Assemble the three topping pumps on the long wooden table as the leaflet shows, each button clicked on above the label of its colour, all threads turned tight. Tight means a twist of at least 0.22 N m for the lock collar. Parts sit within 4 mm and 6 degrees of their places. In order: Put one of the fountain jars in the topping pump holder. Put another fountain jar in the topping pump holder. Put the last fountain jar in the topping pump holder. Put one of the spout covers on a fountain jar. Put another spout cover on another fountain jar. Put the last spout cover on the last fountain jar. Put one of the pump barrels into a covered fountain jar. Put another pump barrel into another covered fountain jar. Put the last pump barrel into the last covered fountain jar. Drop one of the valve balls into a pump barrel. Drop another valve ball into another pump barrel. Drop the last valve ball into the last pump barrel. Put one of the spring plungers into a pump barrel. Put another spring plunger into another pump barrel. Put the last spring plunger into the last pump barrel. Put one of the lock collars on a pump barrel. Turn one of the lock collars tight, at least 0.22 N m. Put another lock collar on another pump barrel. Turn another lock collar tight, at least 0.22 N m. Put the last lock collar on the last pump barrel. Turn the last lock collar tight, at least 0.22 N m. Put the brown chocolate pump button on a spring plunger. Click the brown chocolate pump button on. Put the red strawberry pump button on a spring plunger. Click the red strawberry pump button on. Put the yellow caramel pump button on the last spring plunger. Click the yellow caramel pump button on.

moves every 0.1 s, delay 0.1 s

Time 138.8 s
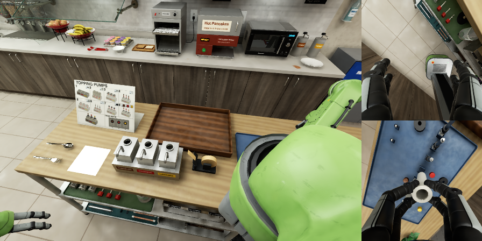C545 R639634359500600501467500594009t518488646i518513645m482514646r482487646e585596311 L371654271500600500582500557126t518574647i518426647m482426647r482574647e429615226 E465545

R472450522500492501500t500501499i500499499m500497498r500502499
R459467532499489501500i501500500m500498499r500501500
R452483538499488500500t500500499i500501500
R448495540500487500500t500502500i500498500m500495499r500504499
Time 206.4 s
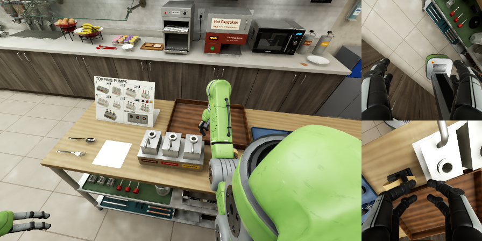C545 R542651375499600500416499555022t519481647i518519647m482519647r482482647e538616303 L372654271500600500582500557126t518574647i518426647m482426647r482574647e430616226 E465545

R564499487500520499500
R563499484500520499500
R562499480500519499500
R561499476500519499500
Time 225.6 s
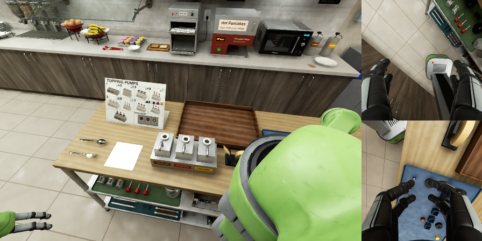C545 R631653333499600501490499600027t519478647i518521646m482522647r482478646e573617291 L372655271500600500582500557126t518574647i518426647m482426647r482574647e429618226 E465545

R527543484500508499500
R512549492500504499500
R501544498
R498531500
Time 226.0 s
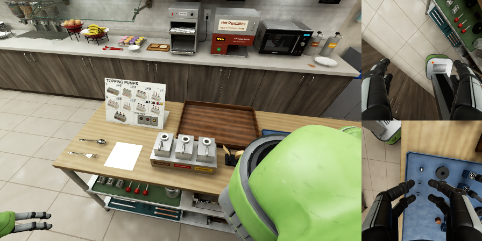C545 R640671327499600500501500600027t519478647i518521646m482522647r482478646e576626290 L371655271500600500582500557126t518574647i518426647m482426647r482574647e429618226 E465545

R498519500
R499511499
R499505499
hold
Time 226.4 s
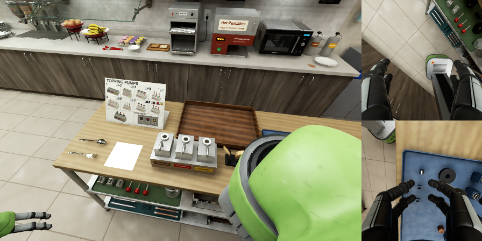C545 R640678327500600500501500600027t519478647i518521646m482522647r482478646e575629289 L372655271500600500582500557126t518574647i518426647m482426647r482574647e429618226 E465545

hold
R500499499
hold
hold
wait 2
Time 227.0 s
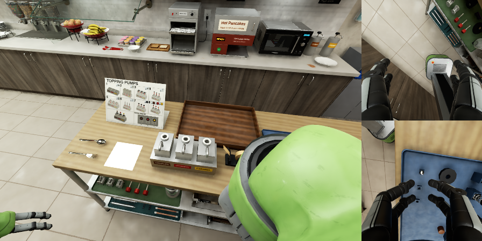C545 R640679328500600500501500600027t519478647i518521646m482522647r482478646e575629289 L372655271500600500582500557126t518574647i518426647m482426647r482574647e429618226 E465545

R499499499
R498499499
hold
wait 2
R497511498e498511499
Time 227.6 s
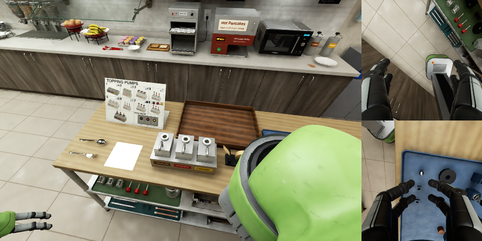C545 R640679328500600500501500600027t519478647i518521646m482522647r482478646e574629289 L372655271500600500582500557126t518574647i518426647m482426647r482574647e429618226 E465545

R495523498e494515498
R495532499
R499531500
R500527499
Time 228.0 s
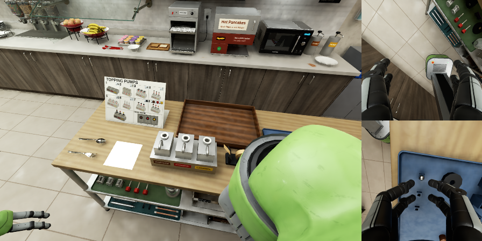C545 R639688328500600500501500600027t519478647i518521646m482522647r482478646e573632288 L372653271500600500582500557126t518574647i518426647m482426647r482574647e429616226 E465545

R500519498
R499511498
R499506498
hold
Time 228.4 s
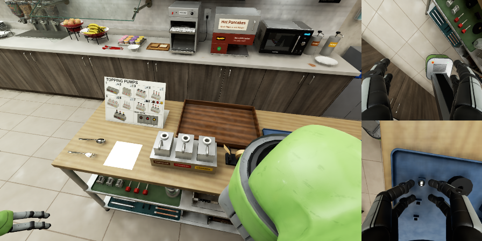C545 R638694328500600500501500600027t519478647i518521646m482522647r482478646e572634288 L372653271500600500582500557126t518574647i518426647m482426647r482574647e429616226 E465545

hold
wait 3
R500499499t500505500i500496500m500495500r500505500
hold
Rt500505500i500496500m500495500
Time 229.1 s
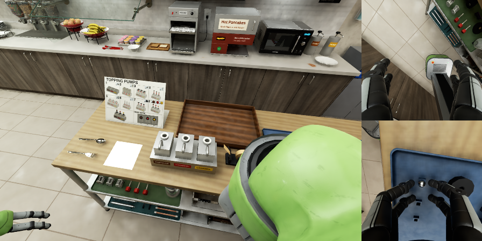C545 R639695328500600500501500600023t519481647i518520646m482520647r482480647e572634288 L372653271500600500582500557126t518574647i518426647m482426647r482574647e429616226 E465545

Rt500505500i500496500m500495500r500505500
Rt500505500i500496500m500495500r500505500
Ri500496500
Rt500503498i500496498m500496498r500504498
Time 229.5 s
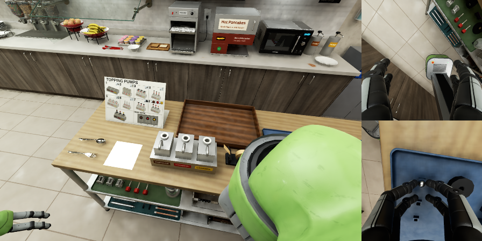C545 R639695328500600500501500600014t519486647i518516647m482514647r482486647e572634288 L372653271500600500582500557126t518574647i518426647m482426647r482574647e429616226 E465545

Rt500510495i500486494m500487494r500512494
Rt500515493i500479491m500481491r500519491
Ri500480491m500484492
R500492499t500515493i500479490m500487493r500513493
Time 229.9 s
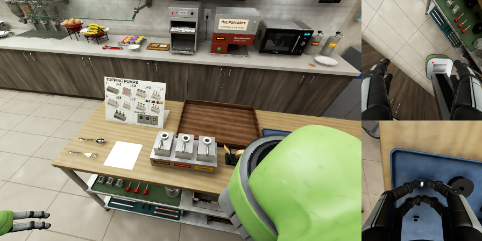C545 R639695328500600500501500600010t519488646i518514646m482505643r482494643e572634288 L372653271500600500582500557126t518574647i518426647m482426647r482574647e429616226 E465545

R500480499t500514494i500480491m500488494r500512494
R500465499t500513494i500481491
R499451498i500481492m500489495r500511495
R499441498
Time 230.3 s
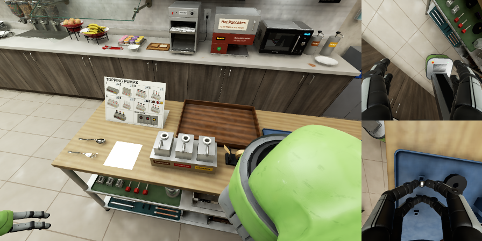C545 R639685328500600500501500600010t519488646i518514646m482505643r482494643e573631288 L372653271500600500582500557126t518574647i518426647m482426647r482574647e429616226 E465545

R500436499
R500436499t500512495i500482492m500490495r500510495
R500436499
R500443499
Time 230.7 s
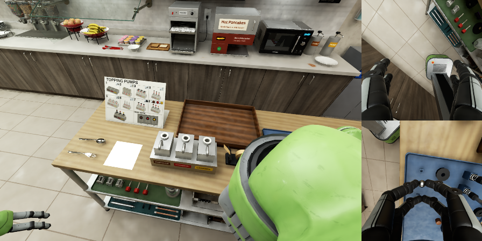C545 R639660328501600501501499600010t519488646i518514646m482506643r482494643e576620290 L372653271500600500582500557126t518574647i518426647m482426647r482574647e429616226 E465545

R500453499i500483493r500509496
R500467499m500491496
R499479499t500511495
R499488498i500484493
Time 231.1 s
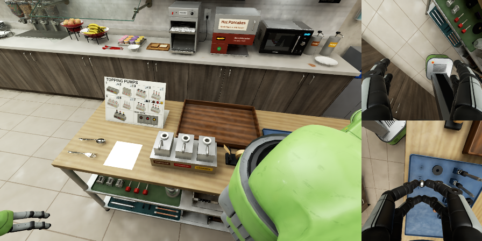C545 R639643328500600500501500600010t519488646i518514646m482506643r482494643e577608291 L372653271500600500582500557126t518574647i518426647m482426647r482574647e429616226 E465545

R500495498
hold
hold
hold
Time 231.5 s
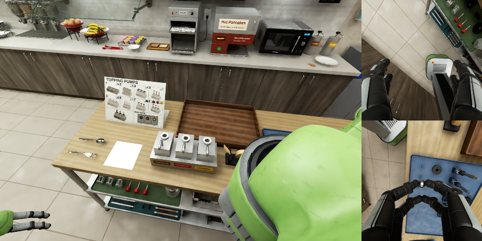C545 R639641328500600500501500600011t519488646i518514646m482506643r482494643e577606291 L372653271500600500582500557126t518574647i518426647m482426647r482574647e429616226 E465545

hold
B502502500
B508508500
B516516500
B525525500
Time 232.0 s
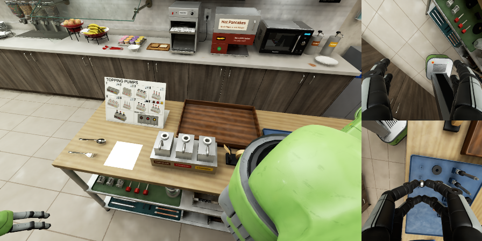C545 R638641328499600500501500600011t519488646i518514646m482506643r482494643e573606291 L371653271499600500582501557126t518574647i518426647m482426647r482574647e425616227 E465545

B532533500
B539540500
B544545499
B547548499
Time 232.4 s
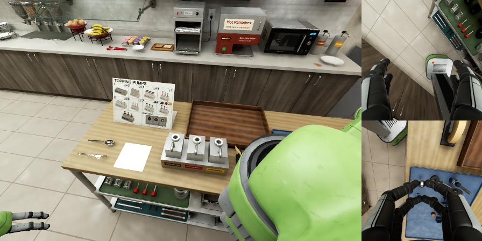C545 R638641328500600500501500600011t519488646i518514646m482506643r482494643e572606291 L371653271500600500582500557126t518574647i518426647m482426647r482574647e424616227 E465545

B548549499
B548549500
B547547500
B544544499
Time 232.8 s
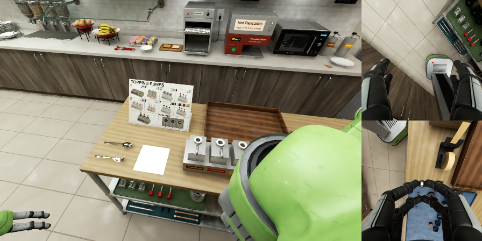C545 R639641328500600500501500600011t519488646i518514646m482506643r482494643e574606291 L372653271500600500582500557126t518574647i518426647m482426647r482574647e426616227 E465545

R500499498 B539540499
B533534500
B526527500
B518518500
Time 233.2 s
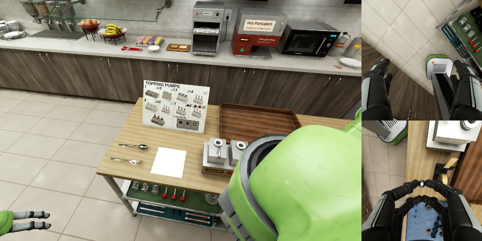C545 R639640327500600500501500600011t519488646i518514646m482506643r482494643e578606291 L373654271500600500582500557126t518574647i518426647m482426647r482574647e430616226 E465545

B509509500
hold
hold
R495502510500491501500 B500500500
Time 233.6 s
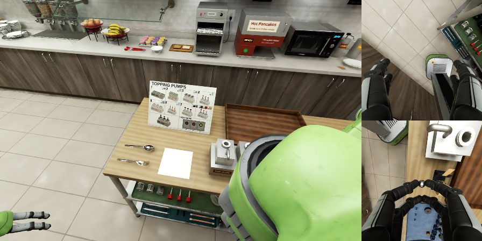C545 R639640327500600500501500600011t519488646i518514646m482506643r482494643e579606290 L373654271500600500582500557126t518574647i518426647m482426647r482574647e431616226 E465545

R481500523500482500500e488494508 Le499501501
R468498536500473499500
R461498542500467500500
R460501546500463500500
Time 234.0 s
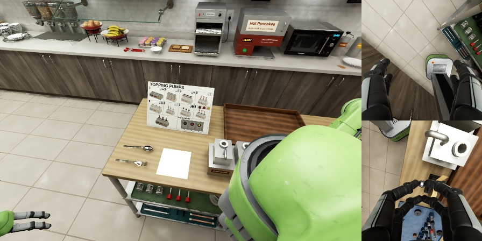C545 R630642338500600500473500596011t519488646i518514646m482506643r482494643e571605295 L371654271500600500582500557126t518574647i518426647m482426647r482574647e428617226 E465545

R464502546500463500500
R468505542500466501500
R473508535501471501500
R482513521501482500500
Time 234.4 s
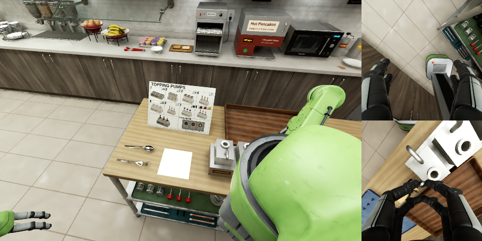C545 R616643356500600499430501571011t519488646i518514646m482506643r482494643e567605303 L372654271500600500582500557126t518574647i518426647m482426647r482574647e429617226 E465545

R491515509501492500500
R497512501501498500500
R499508498
hold
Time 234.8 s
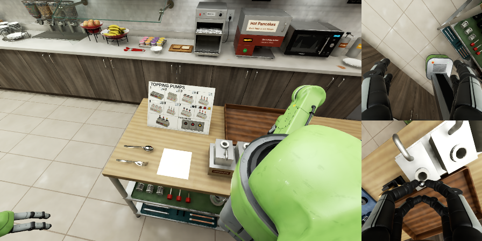C545 R613649361500600500422500562011t519488646i518514646m482506643r482494643e566608304 L372654271500600500582500557126t518574647i518426647m482426647r482574647e429617226 E465545

hold
hold
hold
hold
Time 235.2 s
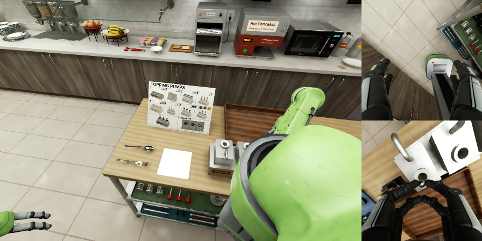C545 R613650361500600500422500563011t519488646i518514646m482506643r482494643e566609304 L372654271500600500582500557126t518574647i518426647m482426647r482574647e429617226 E465545

R498505499
R497510498
R497513498
R499511498
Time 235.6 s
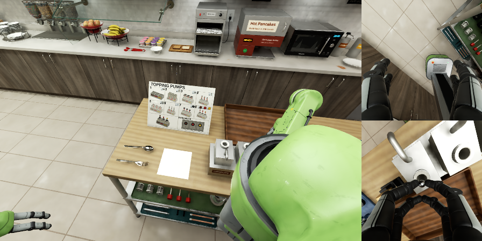C545 R612653361500600500422500563011t519488646i518514646m482506643r482494643e565611303 L372654271500600500582500557126t518574647i518426647m482426647r482574647e429617226 E465545

R499508499
R499504498
R500501498
hold
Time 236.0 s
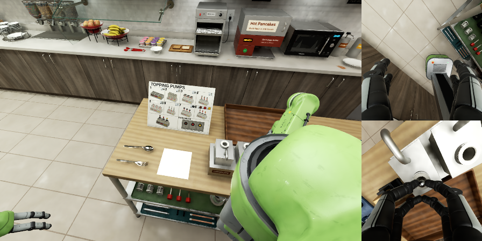C545 R612656360500600500422500563011t519488646i518514646m482506643r482494643e565613303 L372654271500600500582500557126t518574647i518426647m482426647r482574647e429617226 E465545

R500499499
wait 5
R500499498
hold
hold
R500499498t500505498i500491497m500496498r500504498
Rt500501500i500499500m500499500r500501500
Rt500499500i500501500m500501500r500499500
Rt500499500i500502500m500502500r500498500
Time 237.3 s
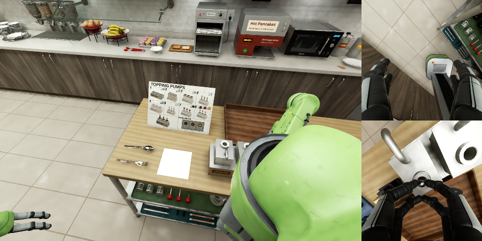C545 R612656360500600500422500563013t519486647i518515646m482507644r482493644e565613303 L372654271500600500582500557126t518574647i518426647m482426647r482574647e429617226 E465545

Rt500498500i500502500m500502500r500498500
Rt500497500i500502500m500503500r500497500
Ri500503500m500506501r500495501
Rt500497500i500501500m500507502r500493502
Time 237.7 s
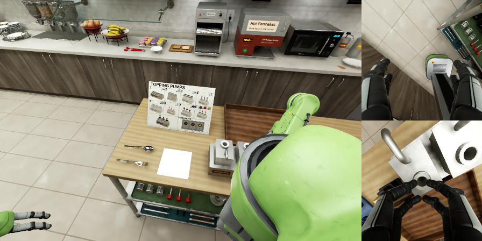C545 R612656360500600500422500563019t519483647i518518646m482510644r482490644e565613303 L372654271500600500582500557126t518574647i518426647m482426647r482574647e429617226 E465545

Rm500507502r500493502
Rm500506502r500494502
R500495498i500501500
R500489498
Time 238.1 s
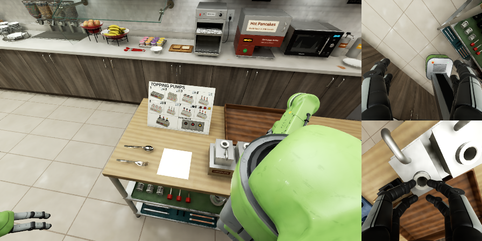C545 R612656360500600500422500563021t519481647i518518646m482518646r482483646e565613303 L372654271500600500582500557126t518574647i518426647m482426647r482574647e429617226 E465545

R500486499r500498500
R499488499500499500500m500501500
R500493499r500499500
R500497498
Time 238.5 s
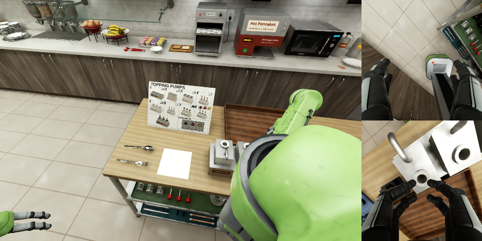C545 R612652360500600500421500562022t519481647i518519646m482519647r482481646e565610303 L372654271500600500582500557126t518574647i518426647m482426647r482574647e429617226 E465545

hold
hold
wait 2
B499499500
B494494500
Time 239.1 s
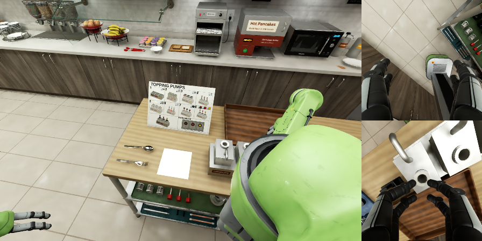C545 R612651360500600500421500562022t519481647i518519646m482519647r482481646e565610303 L372654271500600500582500557126t518574647i518426647m482426647r482574647e429617226 E465545

B487486500
B479479500
B472472500
B465466499
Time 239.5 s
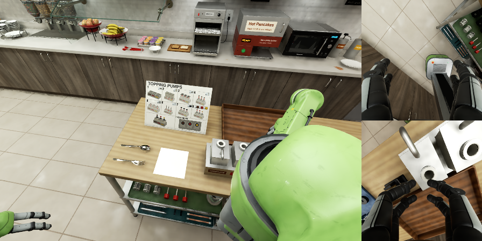C545 R613651360500600500422500562022t519481647i518519646m482519647r482481646e568610302 L373655270500600500582500557126t518574647i518426647m482426647r482574647e432617225 E465545

B460460499
B456456499
B453452500
B451450500
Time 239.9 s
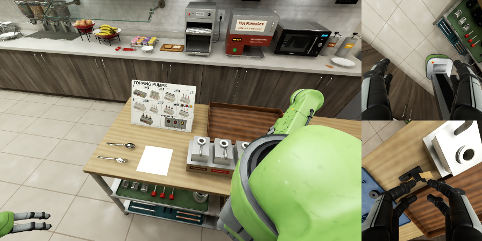C545 R612651360500600500422500562022t519481647i518519646m482519647r482481646e565610303 L372654271500600500582500557126t518574647i518426647m482426647r482574647e429617226 E465545

B449449500
B448449499
B449449499
B451451499
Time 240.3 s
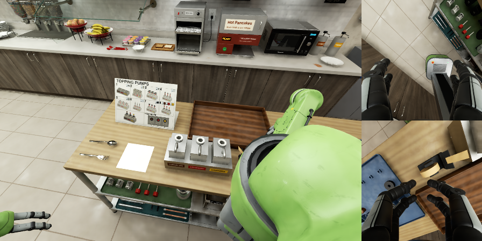C545 R612652360500600500421500562022t519481647i518519646m482519647r482481646e565610303 L372654271500600500582500557126t518574647i518426647m482426647r482574647e429617226 E465545

B455454500
B459458500
B464463500
B469470500
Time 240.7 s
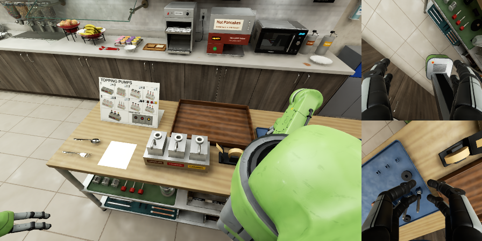C545 R611652360499600500421500562022t519481647i518519646m482519647r482481646e563610303 L371654271499600500582501557126t518574647i518426647m482426647r482574647e427617226 E465545

B476476500
B483483500
B490490499
hold
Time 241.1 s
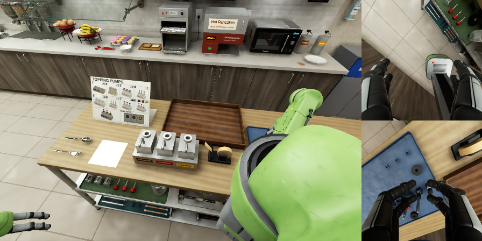C545 R611652360499600500421500562022t519481647i518519646m482519647r482481646e563610303 L371654271499600500582500557126t518574647i518426647m482426647r482574647e427617226 E465545

hold
hold
hold
hold
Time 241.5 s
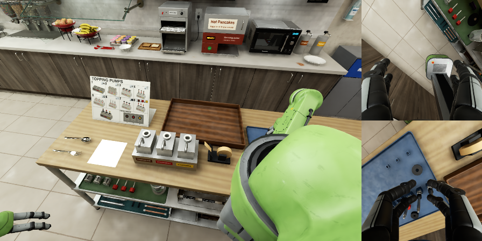C545 R612651360500600500421500562022t519481647i518519646m482519647r482481646e566610303 L372655271500600500582500557126t518574647i518426647m482426647r482574647e430617226 E465545

hold
hold
hold
hold
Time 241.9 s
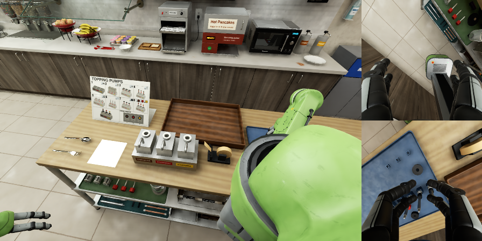C545 R612652360500600500421500562022t519481647i518519646m482519647r482481646e565610303 L372654271500600500582500557126t518574647i518426647m482426647r482574647e429617226 E465545

hold
R500498508500491500500t500498500i500501500m500502500r500499500
R502498517500481500500
R504498527500472500500
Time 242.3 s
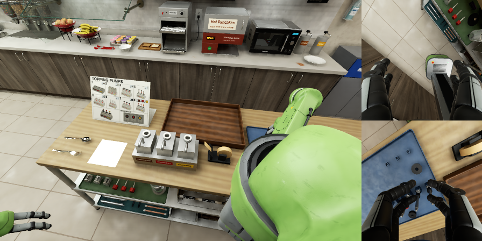C545 R613651364500600499414500552024t519480647i518520646m482520647r482480646e567608306 L372654271500600500582500557126t518574647i518426647m482426647r482574647e429617226 E465545

R504498533501466500500
R504497536501464500500
R502497534501465499500
R501497527501471499500
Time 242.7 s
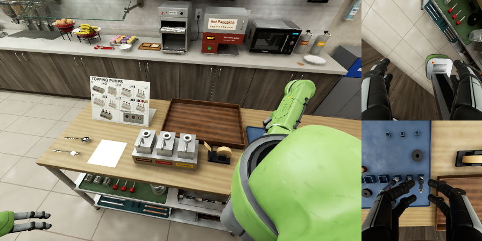C545 R614651378499600499400499506025t519479647i518520646m482521647r482480646e570601316 L372654271500600500582500557126t518574647i518426647m482426647r482574647e429617226 E465545

R501498518502479499500
R501498511502487500500
R501498506501492500500
hold
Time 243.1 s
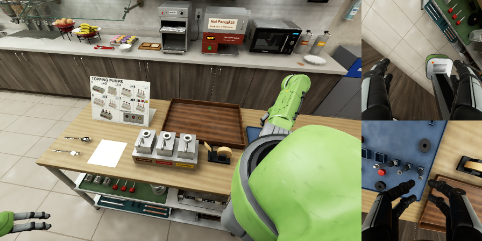C545 R614650384499600500401499484025t519479647i518520646m482521647r482480646e572597321 L372654271500600500582500557126t518574647i518426647m482426647r482574647e429617226 E465545

R500499500501498499500
hold
hold
hold
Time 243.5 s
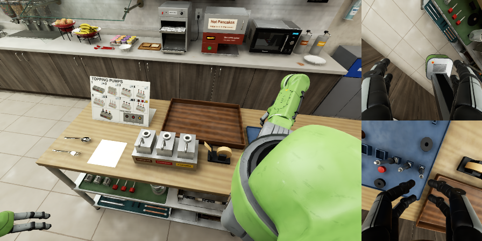C545 R614651385500600500402500482025t519479647i518520646m482521647r482480646e571598321 L372654271500600500582500557126t518574647i518426647m482426647r482574647e429617226 E465545

R501510499
R502522500500501501500
R501530500
R501529500500500500500
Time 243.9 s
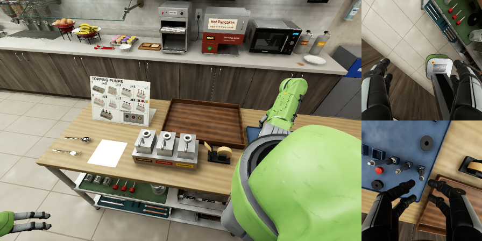C545 R615658385499600500402499483025t519479647i518520646m482521647r482480646e572601322 L372654271500600500582500557126t518574647i518426647m482426647r482574647e429617226 E465545

R500523499
R499515498
R499509498
R499505498
